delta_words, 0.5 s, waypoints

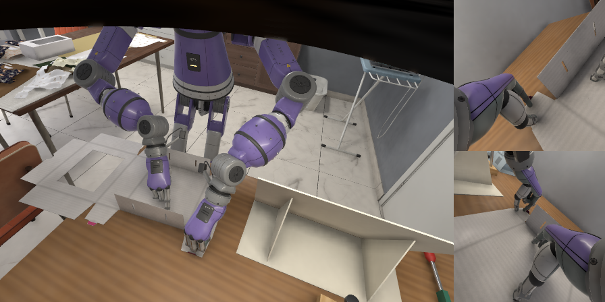R -129 596 447, 9 100 2, 14 1 -99, 73, tips 14 -13 122, 15 106 123, 6 43 75, -10 40 66. L -17 590 294, 6 100 -7, 56 3 83, 9, tips 15 -27 124, 16 -59 123, 6 -44 74, -10 -40 66. Base. Camera 607, 6 66 75, 100 -10 0

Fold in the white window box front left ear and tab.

R left 1 down 17 away 2 cw 1 close 15t504506501i501505498m500500500r500500500 L left 2 down 4 near 4 tipaway 13 ccw 1 tipright 9 open 5t500501500i499491502m500500499r500500500 B500500500
